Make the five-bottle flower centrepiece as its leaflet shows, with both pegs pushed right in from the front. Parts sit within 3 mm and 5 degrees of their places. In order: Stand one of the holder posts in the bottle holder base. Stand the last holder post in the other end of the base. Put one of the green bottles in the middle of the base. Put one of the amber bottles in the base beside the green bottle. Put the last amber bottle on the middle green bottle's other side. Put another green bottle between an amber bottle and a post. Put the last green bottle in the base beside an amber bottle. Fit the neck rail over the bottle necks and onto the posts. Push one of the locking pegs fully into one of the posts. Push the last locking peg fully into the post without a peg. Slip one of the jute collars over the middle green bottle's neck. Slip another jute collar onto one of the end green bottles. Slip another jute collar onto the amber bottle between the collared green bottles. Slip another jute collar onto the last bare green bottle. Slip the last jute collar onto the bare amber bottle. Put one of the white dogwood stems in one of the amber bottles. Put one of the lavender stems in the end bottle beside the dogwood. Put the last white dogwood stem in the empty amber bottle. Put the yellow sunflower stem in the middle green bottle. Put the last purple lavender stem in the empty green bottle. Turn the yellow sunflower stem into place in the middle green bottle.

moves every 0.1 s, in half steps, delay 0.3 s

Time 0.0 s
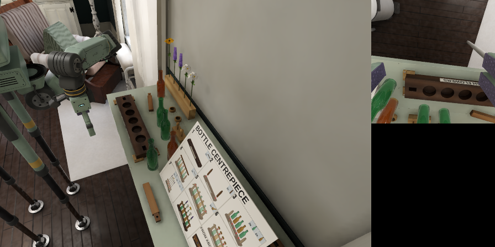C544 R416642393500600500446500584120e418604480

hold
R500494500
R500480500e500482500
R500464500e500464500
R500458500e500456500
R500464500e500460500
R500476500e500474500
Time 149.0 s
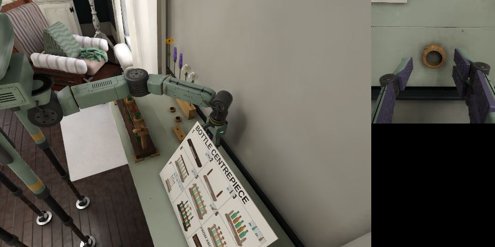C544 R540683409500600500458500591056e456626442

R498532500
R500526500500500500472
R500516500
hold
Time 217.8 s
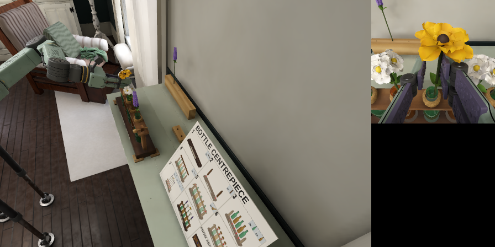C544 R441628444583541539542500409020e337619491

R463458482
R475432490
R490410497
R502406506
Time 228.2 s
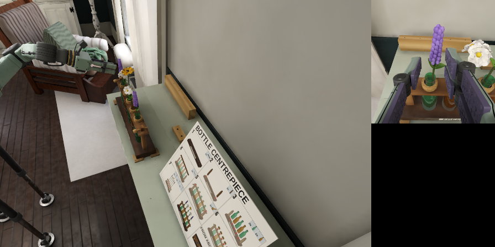C544 R419625470584540537542496409035e300633496

R469438484
R477446488
R481460491
R490474495
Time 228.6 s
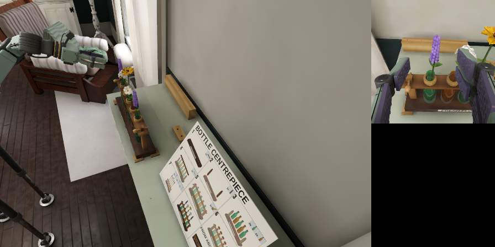C544 R411614466584540537542496409068e295627496

R496488498
hold
hold
R513506485500500500460
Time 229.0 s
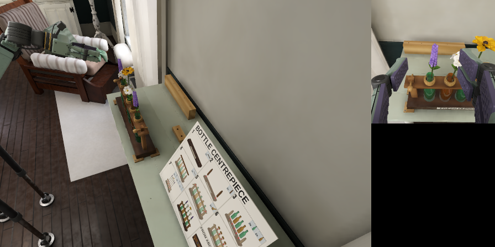C544 R407607464584540537542496409070e295621495

R530512466500500502460
R548518445502500502460e566454498
R560522432502500500460e584446492
R559526430502500500464
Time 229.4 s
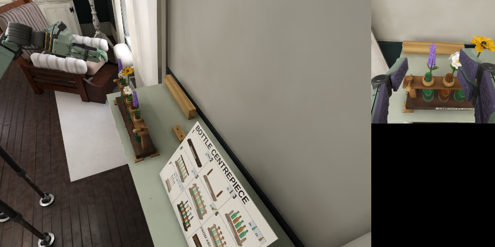C544 R409607462584541537542496409068e296621495

R558528432502500502500
R548530443
R537534453502500500500
R524538470
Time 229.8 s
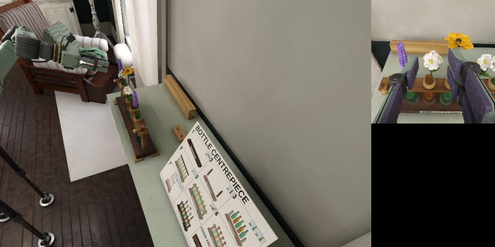C544 R419611450583541538542498409040e312611494

R517542483502502500500
R514548495
R516550503
R521536509500500502500
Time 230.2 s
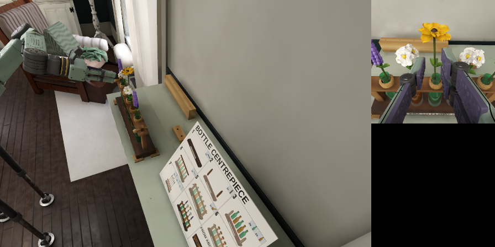C544 R428619440583541539543499410022e326607491

R523514511
R516502507
R506500504
hold
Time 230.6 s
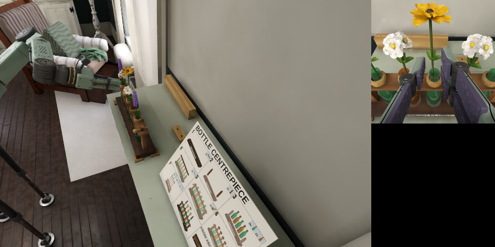C544 R431628441583541539542500409022e329610491

hold
R512500505
R527500512
R535502516
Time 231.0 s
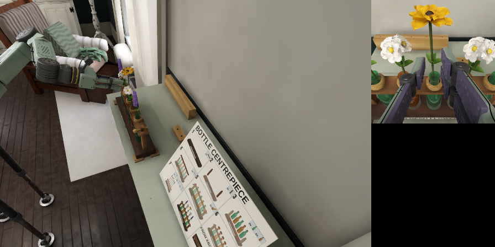C544 R434628442583541539542500409022e330611491

R535500516
R533500516
R531500514
R521500509
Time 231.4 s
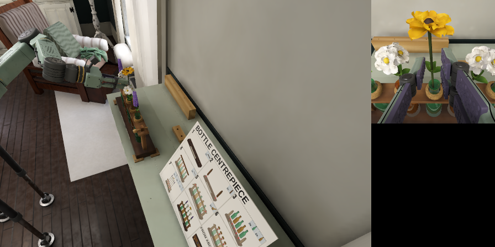C544 R439628444583541539542500409022e332611491

hold
hold
R498500500500500500478
R500500500
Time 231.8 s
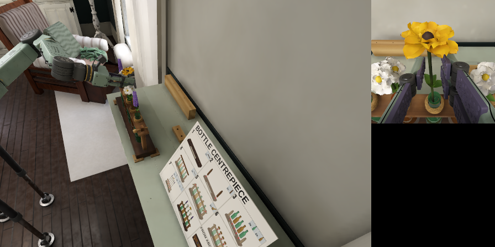C544 R445628447583541539542500409022e334612490

hold
hold
hold
hold
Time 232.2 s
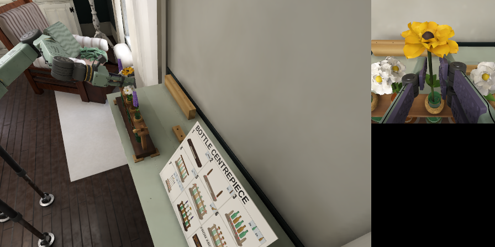C544 R444628447583541539542500409013e334612490

hold
hold
hold
hold
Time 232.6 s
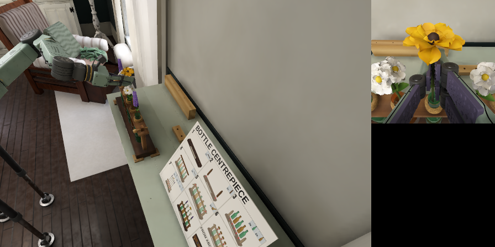C544 R444628447583541539542500409002e334612490

R500498500
R498496498502500498500
R496496496502500496500
R496498494502500494500
R496500494502500494500
R496500494502500496500
R496500496502500498500
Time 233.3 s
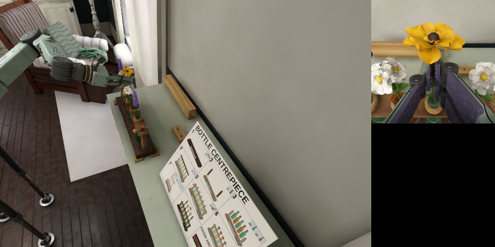C544 R444627446583540539542500409002e334612490

hold
R500500500
hold
hold
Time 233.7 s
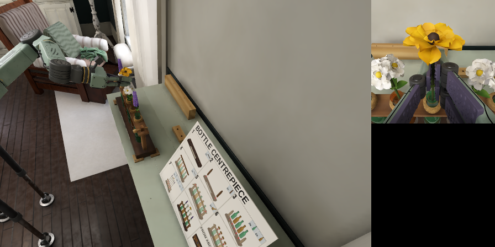C544 R443627445584536539542500409002e334613490

R500502500
R500506498
hold
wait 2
R500500500500500500514
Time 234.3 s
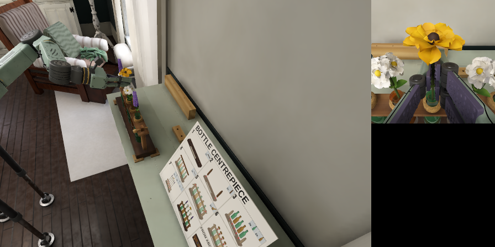C544 R443628445585536539542500409002e334613490

hold
hold
hold
hold
hold
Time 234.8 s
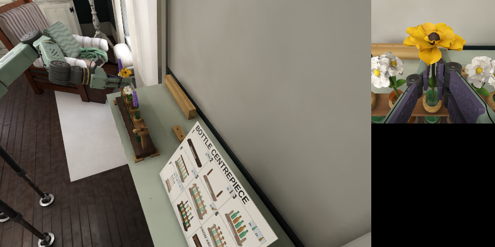C544 R443628445585536539542500409012e334613490

R490500497
R473500488
R457500481
R450500475e482484501
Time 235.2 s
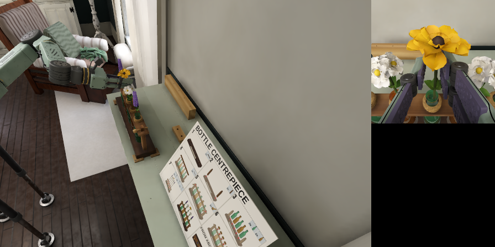C544 R443628445585536539542500409020e334613490

R452492477500500500540e484482499
R454480479500500502540
R461464481500500502540
R461448483500500500540
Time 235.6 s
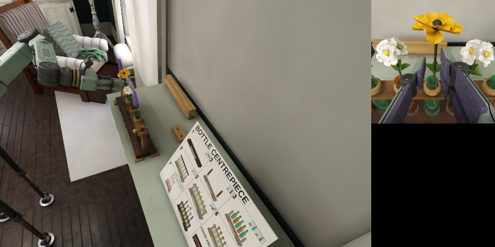C544 R434628441585536539542500409020e331611491

R465438484500500500536
R467434484
R477446488
R483460491
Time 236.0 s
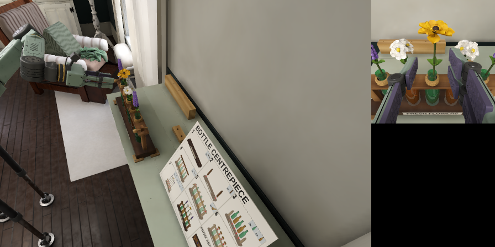C544 R426621437585536539542500409043e328607490

R490474495
hold
R500498500
hold
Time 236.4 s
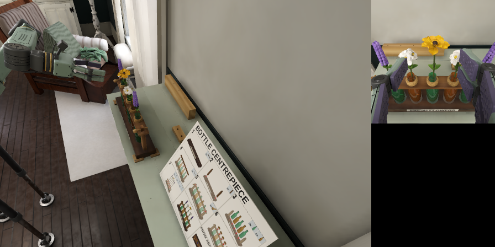C544 R420609434585537539542500409070e326602489

hold
hold
hold
hold
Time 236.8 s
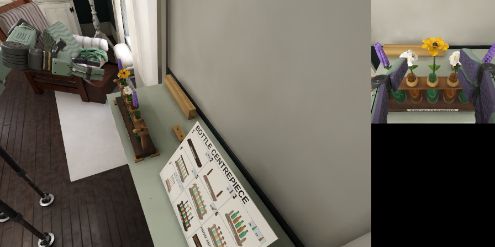C544 R420608434585536539542500409070e326601489

hold
hold
hold
hold
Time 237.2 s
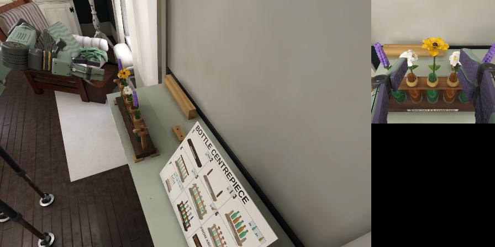C544 R420608434585536539542500409070e326601489

done
